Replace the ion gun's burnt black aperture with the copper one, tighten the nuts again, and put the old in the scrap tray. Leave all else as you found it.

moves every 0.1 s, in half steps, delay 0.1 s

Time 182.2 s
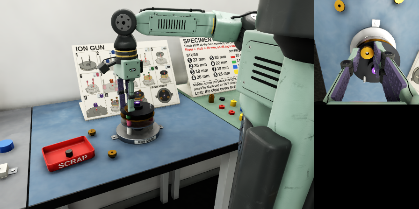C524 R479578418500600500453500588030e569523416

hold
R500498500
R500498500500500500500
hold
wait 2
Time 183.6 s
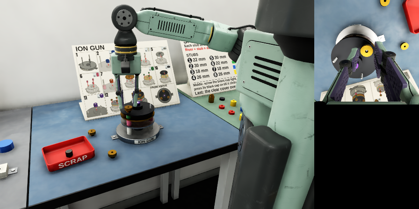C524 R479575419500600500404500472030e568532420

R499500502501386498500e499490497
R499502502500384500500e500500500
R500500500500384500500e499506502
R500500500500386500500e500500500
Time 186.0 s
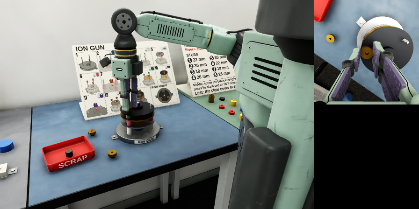C524 R479577419500600500535500594022e567535420

hold
R500500500500548500500
R500502500500594500500e506472492
R500502500500612500500
R500502500500614500500e505462487
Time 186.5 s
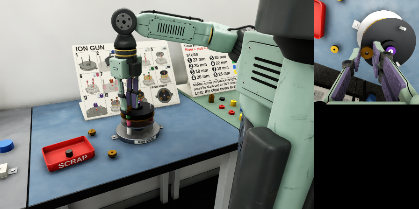C524 R479577419500600500571500571022e568533420

R500502500500616500500
R500502500500614500500e502460486
R500502500500612500500e500486496
R500502500500614500500
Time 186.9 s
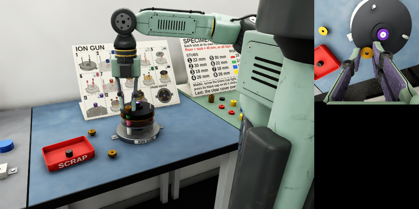C524 R479577419500600500599500484022e569524417

R500502500500612500500e500502500
R500502500500612500500e500500500
R500502500500616500500
R500502500500614500500e502502501
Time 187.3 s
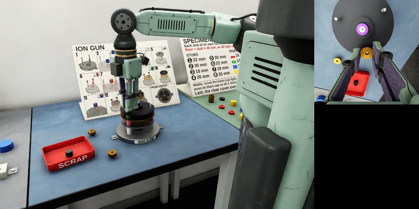C524 R479577419500600500554500416022e569523416

R500502500500612500500
R500502500500614500500e500510504
R500502500500612500500
R500502500500614500500e501508503
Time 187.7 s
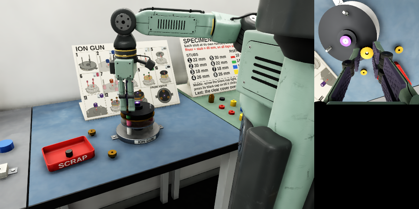C524 R479577419500600500475500403022e569524417

R500502500500614500500
R500502500500616500500e502502501
R500502500500614500500e504502502
R500502500502612501500e503508503
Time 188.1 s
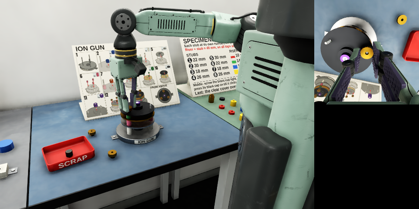C524 R479577419500600500416500445022e569524417

R500502500502612501500e502504501
R500502500500614500500
R500502500500614500500e502502501
R500502500500616500500
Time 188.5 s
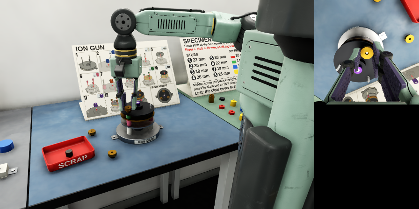C524 R479577419500600500406500534022e569524417

R500502500500614500500e501506503
R500502500500606500510
R500502500500568500508
R500500500502528501500
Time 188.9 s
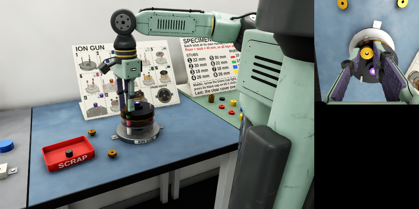C524 R479578419501600500451501587030e569523416

hold
hold
hold
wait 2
R500492500500452500500
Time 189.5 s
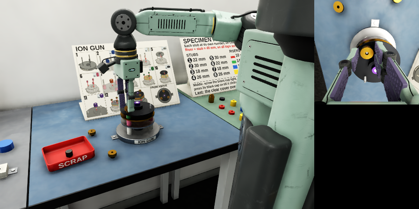C524 R479578418500600500453500588031e569522416

R502486501500406500500
R502488501498388499500
R500494500498386499500e493534512
R500498500500388500500
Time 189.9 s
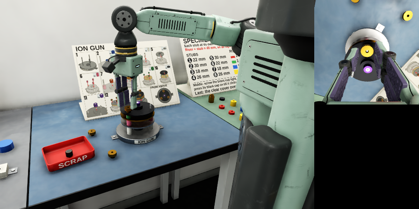C524 R479575419500600500409500542031e568530419

R500498500500388500500e495520507
R500500500500384500500e497502501
R499500502501386498500e497502501
R499500502500388500500e499492497
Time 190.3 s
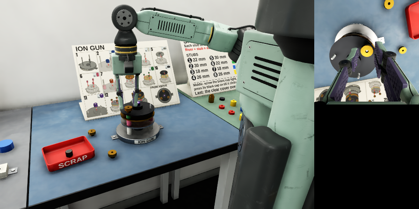C524 R479575419500600500408500462031e568533420

R499500502500386500500e500498500
R500498500502386501500e499506502
R498500499500386500500e500500500
R500500500500384500500e497502501
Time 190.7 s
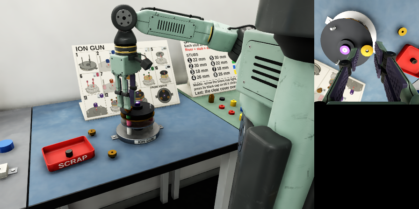C524 R479575419500600500465500406031e567532420

R500500500500384500500e501492498
R500500500500386500500e500498500
R500500500500388500500e497504501
R498500499500386500500e498498499
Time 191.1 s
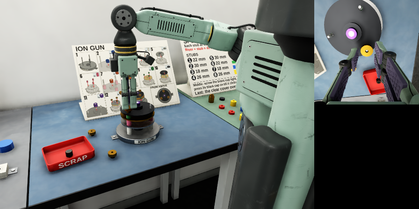C524 R479575419500600500547500412031e567532420

R498500499500386500500e497504501
R500498500500386500500e501492498
R501500498500384500500e500498500
R501500498500386500500e499506502
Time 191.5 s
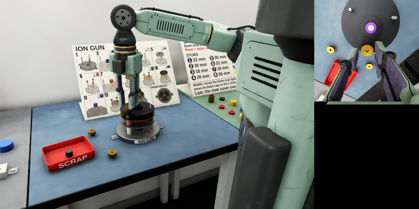C524 R479575419500600500597500476031e567532420

R500502500500388500500e500502500
R500502500500384500500e502504501
R501504498500386500500e503492497
R501510498500384500500e502504501
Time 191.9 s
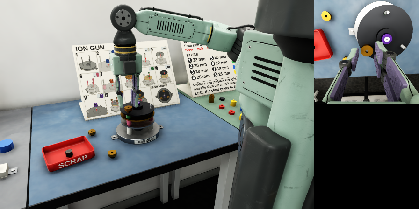C524 R479575418500600500583500556031e567532420

R502514501500394500488e500518504
R500512500500432500500
R500504500500474500500
hold
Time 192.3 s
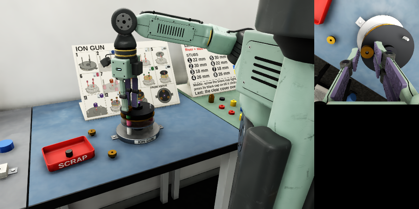C524 R479577419500600500536500593023e567535420

hold
hold
R500500500500500500495
hold
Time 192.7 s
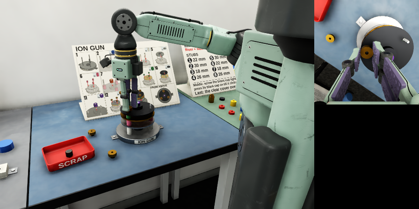C524 R479577419500600500535500594022e567535420

hold
R498500499500546500500
R498500499500594500500e503472493
R498500499500614500500
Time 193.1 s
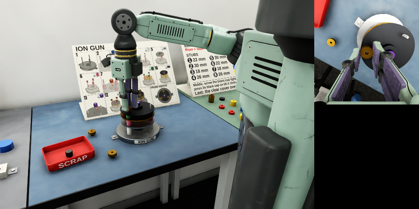C524 R479577418500600500564500577022e568533420

R498500499500612500500e505462487
R500500500500612500500
R500500500500614500500e504460484
R499500502500616500500e504476491
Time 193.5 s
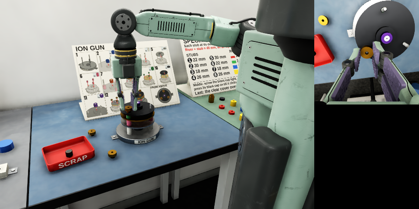C524 R479578419500600500600500505022e569525417

R499500502500614500500e499492497
R500500500500616500500e499506502
R500500500500616500500e499504502
R500500500500612500500
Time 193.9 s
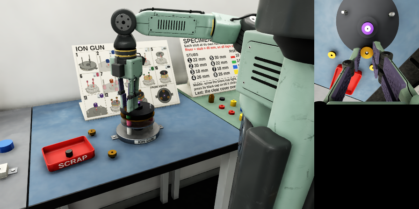C524 R479578419500600500571500429022e569525417

R502500501500614500500e500500500
R502500501500616500500
R502500501500612500500e499504502
R502500501501614498500
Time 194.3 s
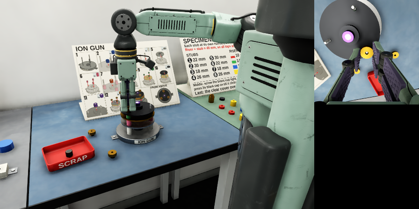C524 R479578419500600500496500400022e569524417

R503500499501616498500e498508504
R503500499500612500500
R503500499500612500500e500502500
R501500498500614500500e500500500
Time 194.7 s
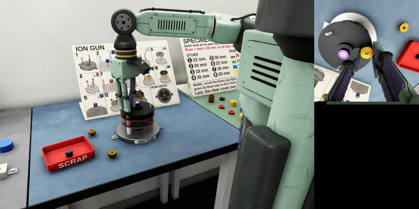C524 R479578419500600500423500436022e569524417

R501500498500614500500
R501500498500612500500e500500500
R501500498500612500500e501506503
R501500498500614500500e500510504
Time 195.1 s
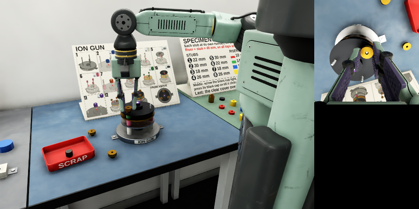C524 R479578419500600501401500515022e569524417

R501500498500614500500
R501500498499616502500e502504501
R499500497499608502510
R499500497500568500508
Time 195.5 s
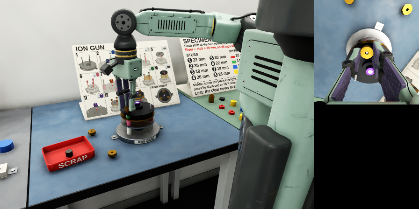C524 R479578418500600500443500582024e569524417

R500500500500526500500
hold
hold
hold
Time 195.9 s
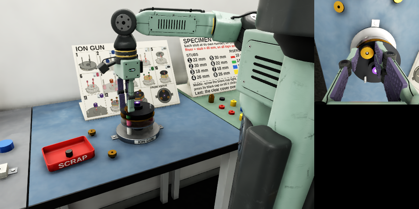C524 R479578418500600500453500588031e569523416

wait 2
R500492500500454500500
R500486500500408500500
R500488500500388500500
R502494501500388500500e491532511
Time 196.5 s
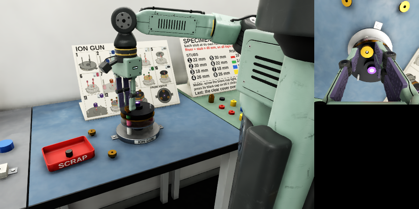C524 R479576418500600500420500560031e568529418

R502498501500386500500
R500498500500384500500e494512504
R497500501501386498500e496498500
R499500502501386498500e495504502
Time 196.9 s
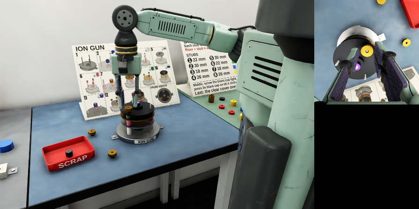C524 R479575419500600500402500482031e568532420

R500500500500386500500e500498500
R500500500500386500500e500500500
R500500500500386500500e501494498
R500502500500386500500e501496498
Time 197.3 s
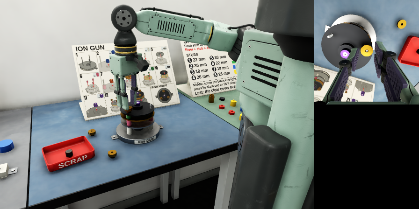C524 R479575419500600500447500415031e567532420

R499500502500384500500e499506502
R498500499500388500500e497502501
R498500499500386500500e497500501
R500500500500386500500e501494498
